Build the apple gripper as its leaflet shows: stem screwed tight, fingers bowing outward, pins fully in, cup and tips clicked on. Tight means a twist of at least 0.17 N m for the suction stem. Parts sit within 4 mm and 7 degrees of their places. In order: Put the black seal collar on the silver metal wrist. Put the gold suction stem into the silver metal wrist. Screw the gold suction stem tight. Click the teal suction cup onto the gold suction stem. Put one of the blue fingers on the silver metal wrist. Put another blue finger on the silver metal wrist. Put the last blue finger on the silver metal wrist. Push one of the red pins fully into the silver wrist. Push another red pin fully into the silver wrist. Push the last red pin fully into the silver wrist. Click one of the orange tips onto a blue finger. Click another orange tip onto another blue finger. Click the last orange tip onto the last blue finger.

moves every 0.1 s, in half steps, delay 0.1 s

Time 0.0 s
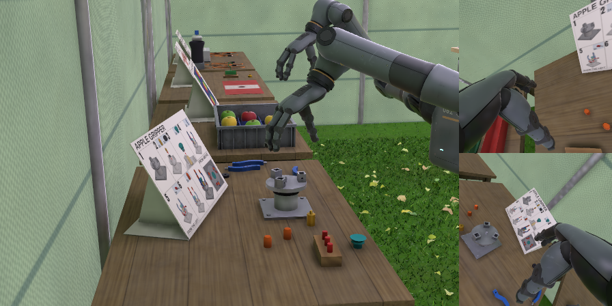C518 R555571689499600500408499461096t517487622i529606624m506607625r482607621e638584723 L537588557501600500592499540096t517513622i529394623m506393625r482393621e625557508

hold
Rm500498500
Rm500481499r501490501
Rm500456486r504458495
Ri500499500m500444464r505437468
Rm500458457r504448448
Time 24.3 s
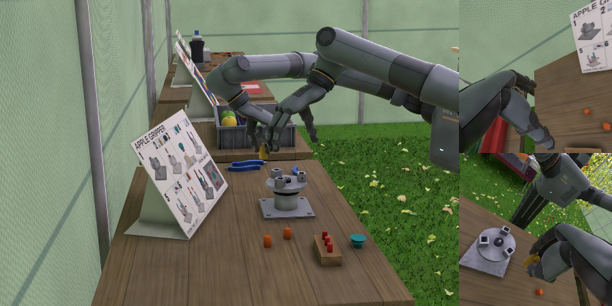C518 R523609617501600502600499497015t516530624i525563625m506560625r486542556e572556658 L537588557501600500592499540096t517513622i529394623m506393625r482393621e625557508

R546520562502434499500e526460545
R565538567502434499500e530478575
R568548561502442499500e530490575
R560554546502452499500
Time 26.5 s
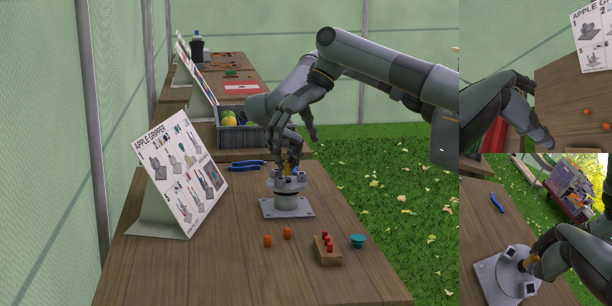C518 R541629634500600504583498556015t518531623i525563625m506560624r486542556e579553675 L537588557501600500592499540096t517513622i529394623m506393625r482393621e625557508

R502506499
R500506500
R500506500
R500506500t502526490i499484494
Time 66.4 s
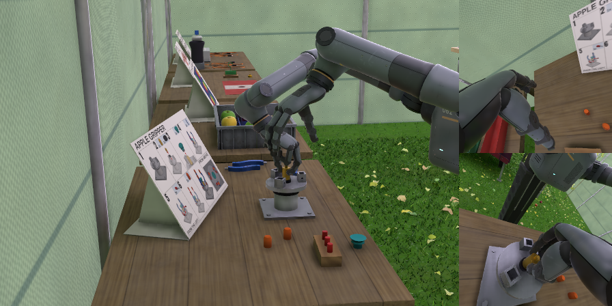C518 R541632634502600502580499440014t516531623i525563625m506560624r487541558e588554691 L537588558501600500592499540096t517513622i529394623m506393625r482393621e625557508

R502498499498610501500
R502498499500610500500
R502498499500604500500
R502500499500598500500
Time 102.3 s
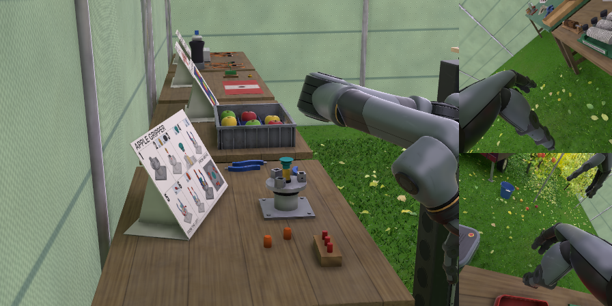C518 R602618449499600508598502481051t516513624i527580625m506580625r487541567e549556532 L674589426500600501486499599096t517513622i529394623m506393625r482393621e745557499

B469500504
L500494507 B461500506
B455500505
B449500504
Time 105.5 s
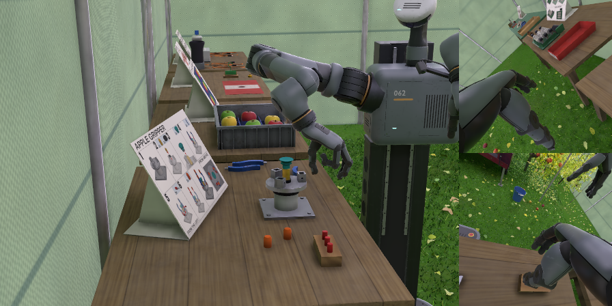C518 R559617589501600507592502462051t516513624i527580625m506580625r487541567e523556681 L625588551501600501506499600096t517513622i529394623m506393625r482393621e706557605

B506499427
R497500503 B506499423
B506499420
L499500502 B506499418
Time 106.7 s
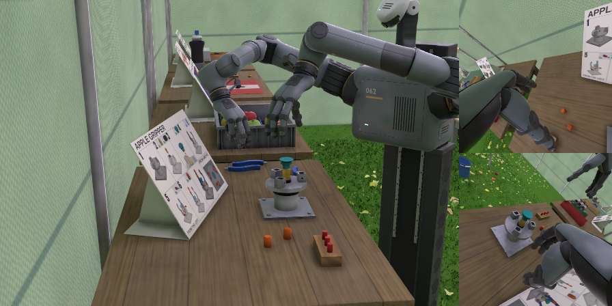C518 R504617666505600505546502411051t516513624i527580625m506580625r487541567e536556759 L530588594501600500569499572096t517513622i529394623m506393625r482393621e628557584

L502500498 B504499445
R500500498 L502500498 B503499453
B503499460
R502498498 L504498498 B502499468
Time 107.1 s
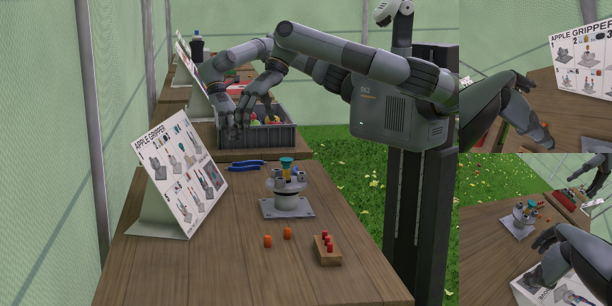C518 R499617687506600504532502405051t516513624i527580625m506580625r487541567e545556773 L514588612501600500580499561096t517513622i529394623m506393625r482393621e610557586

B501499477
R502500496 B501499486
R502500496 L502500496
hold
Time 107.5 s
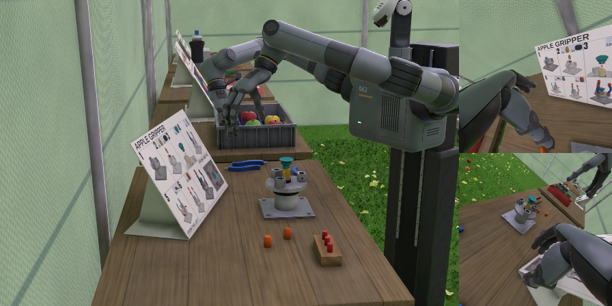C518 R499617695506600504526502403051t516513624i527580625m506580625r487541567e549556777 L510588620501600500583499556096t517513622i529394623m506393625r482393621e605557587

hold
hold
hold
hold
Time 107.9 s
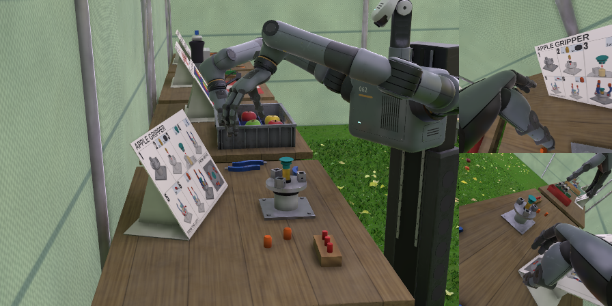C518 R499617694506600504526502403051t516513624i527580625m506580625r487541567e549556777 L510588619501600500583499556096t517513622i529394623m506393625r482393621e605557587

hold
B500500500
Rt500499500i500502500m500499499
Rt500493501i501508501m500486493
Rt500484501i501517501m500471478
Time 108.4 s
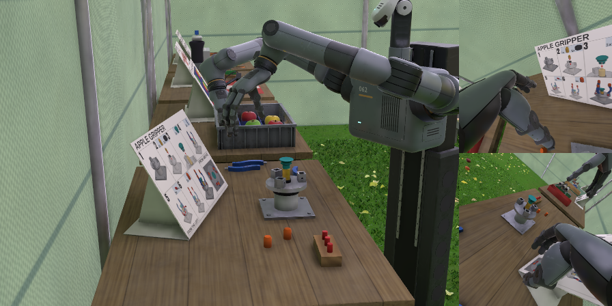C518 R499617695506600504526502403052t516511624i527583625m506576623r487541567e549556777 L510588619501600500583499556096t517513622i529394623m506393625r482393621e606557587

Rt501479499i502518500m500467461
Rt501481497i502516497m500478463
hold
Rm500498491
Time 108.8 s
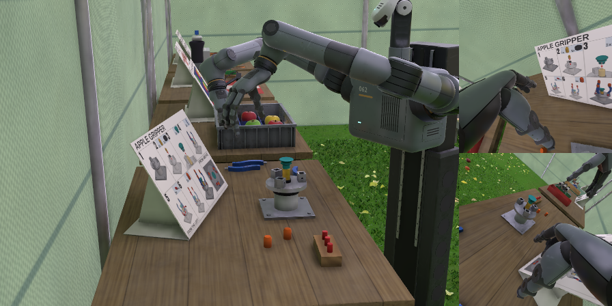C518 R499617695506600504526502403067t517489622i529601625m506543581r487541567e549556777 L510588619501600500583499556096t517513622i529394623m506393625r482393621e606557587

Rm500500495
Rm500501496
Rm500501497
Le506478504
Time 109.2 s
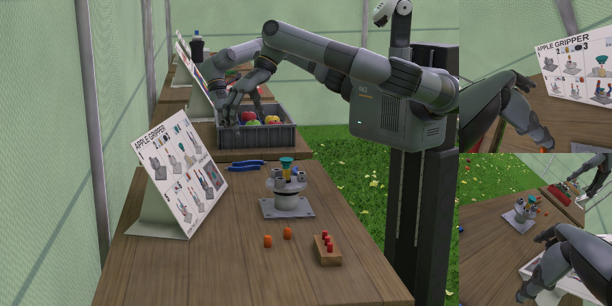C518 R499617695506600504526502403069t517487622i529601625m506544576r487541567e549556777 L510588619501600500583499556096t517513622i529394623m506393625r482393621e606557587

Rm500500499 Le513462507
Le513458509
Rt500509502i500501500 L502500500e513462509
R502506506500502500500t500515502i500495500 L508504497e514478499
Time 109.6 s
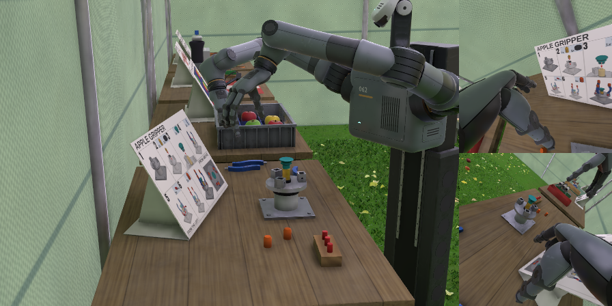C518 R499617695506600504526502403068t517488622i529601625m506544575r487541567e549556777 L510588619501600500583499556096t517513622i529394623m506393625r482393621e608549589

R503518516502504498500t500518502i499490500 L516512497500502502500e517496487
R507534534505512492500t500513500i499489499 L530526494502506506500
R508550550511522485500t499511500i499490500 L545540491503510512500
R511562567514534475500t500512500i499489500 L563554485506518522500
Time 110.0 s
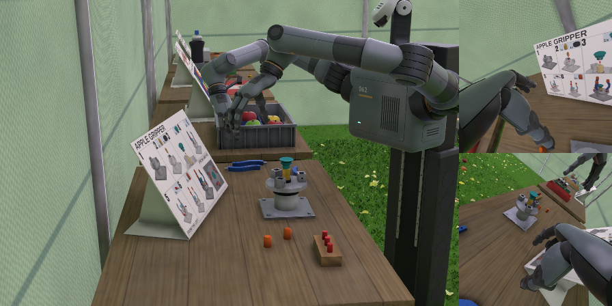C518 R500624701513599507517505402043t517507624i527589625m506544575r487541567e551558780 L515594618496600501585503552096t517513622i529394623m506393625r482393621e615550582

R512572583518544467500t500508500i499488500 L579566482508526529500
R515576591515550463500i499489500 L589574479513534535500
R515578591513550463500i500495500 L593578479517538539500
R509578570510538471500i500496500 L591578479519538539500
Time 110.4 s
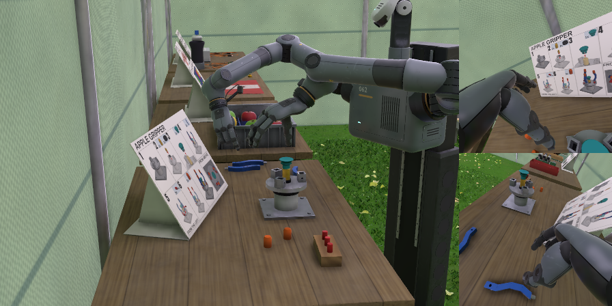C518 R504640720541591508485516402028t517515624i526576625m506544575r487541567e555560783 L532609614472595513592523533096t517513622i529394623m506393625r482393621e643560567

R503574540505522482500t500501500 L583574482521536535500
R501560516501510492500t500503500 L575570482520532529500
R500540504t500504499i500495499r500500499 L567566485520526523500e585506508
R500518502t500501500i500500499r500499500 L553550488515518517500e543482513
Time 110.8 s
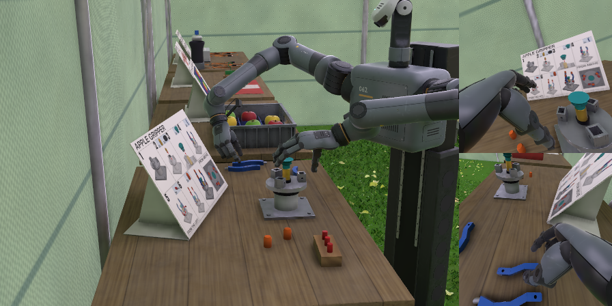C518 R505653725550587505476519405024t517518624i526573625m506544575r487541567e552561781 L549623612457584534590540516096t517513622i529394623m506393625r482393621e668566565

Rt499501500i500501500 L537534487509510511500e511464513
L527528490505506508500e499466510
R498500500 L522524494504504504500e498480506
Rr500501500 L518520495504504502500e504494502
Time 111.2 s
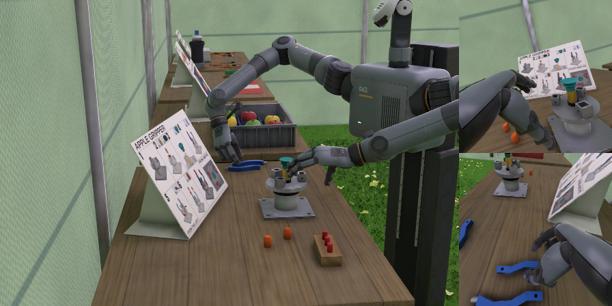C518 R505653726549587505476519405024t516518624i526574625m506544575r487540567e551561781 L556629610454579540588545513096t517513622i529394623m506393625r482393621e671560567

L512514497e504500500
Rt501502500i500498500 L508508497
Rt501504500i500496500r500500499
R500500500t500502500i500498500r500499500
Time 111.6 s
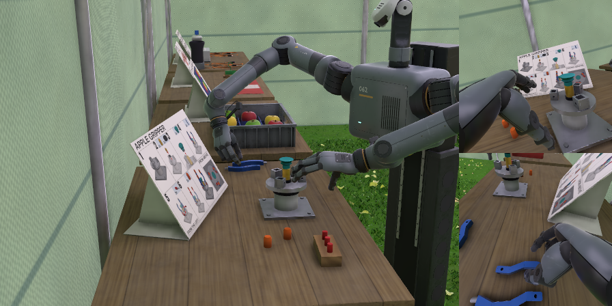C518 R505653726549587506476519405022t517520624i526572625m506544575r487541567e551561781 L558631609454578542588546512096t517513622i529394623m506393625r482393621e672560568

Rt500505499i500495499m500500499r500500499
Rt500499500i500501500m500499500r500500501
Rt500499500m500499500 L500500500
Rm500500501
hold
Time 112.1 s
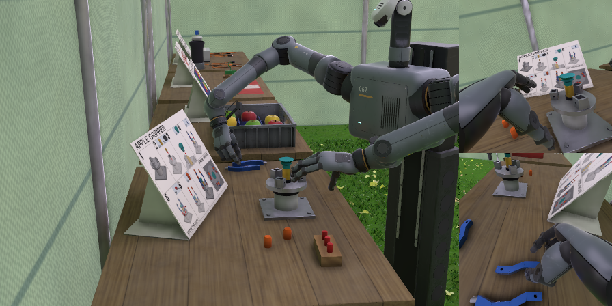C518 R505653726549587506476519405020t517521623i526572625m506543575r487540567e551561781 L558631609454578542588545512096t517513622i529394623m506393625r482393621e671560568

hold
R500504500
R500508500
R500518498
R500526498
